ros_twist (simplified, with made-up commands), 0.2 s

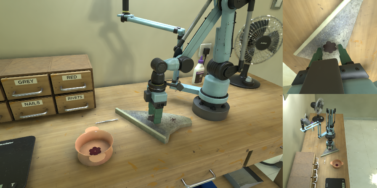R 197 -198 32, 0 0 -100, -76 -65 0, 55. Camera 776 -9 456, -81 -35 -47, -42 91 4

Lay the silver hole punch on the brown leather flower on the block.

twist: {linear: {x: 0.042, y: -0.084, z: 0.109}, angular: {x: 0.00, y: 0.00, z: 0.02}}
gripper: {position: 0.051}
